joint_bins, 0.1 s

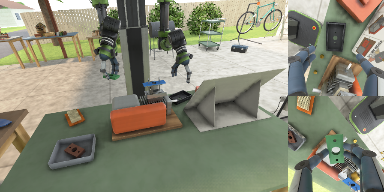R joints -9 5 121 -28 -96 -145, 501 -203 251, -1 0 -100, -80 60 1, 34, tips 0 -26 145, 12 25 147, -12 26 146. L joints -6 -7 119 -17 -76 -155, 468 207 166, 0 -1 -100, 94 33 -1, 104, tips 0 61 145, 12 -60 147, -12 -60 146. Torso joints 672. Base. Camera 1223 -143 532, -85 13 -52, 18 98 -6

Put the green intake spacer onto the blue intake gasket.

120 134 123 131 129 124 39 128 128 128 128 128 128 128 128 128 129 126 118 126 141 132 211 128 128 128 128 128 128 128 128 128 128 128 128 128
